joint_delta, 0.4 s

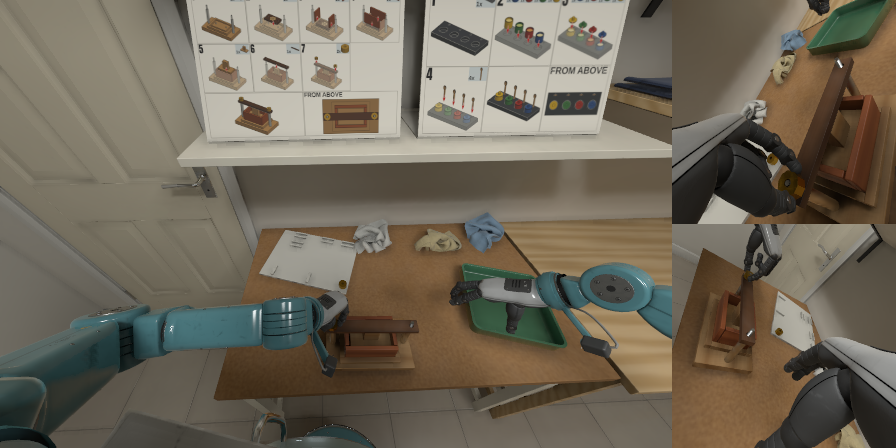R joints 57 70 -72 109 95 -46 -37, 412 -266 192, 0 0 -100, 42 91 0, 96, tips 15 -12 123, 21 106 124, 4 106 125. L joints 37 35 -72 128 11 -81 57, 348 63 146, 0 0 -100, -92 40 0, 4, tips 2 -32 125, 27 -58 125, 7 -44 70. Torso joints 384. Base. Head 11 43. Camera 125 15 686, 72 13 -68, 18 -98 0

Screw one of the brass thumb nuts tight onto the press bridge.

L500500500498500502499504t496502499i505495500m500500500
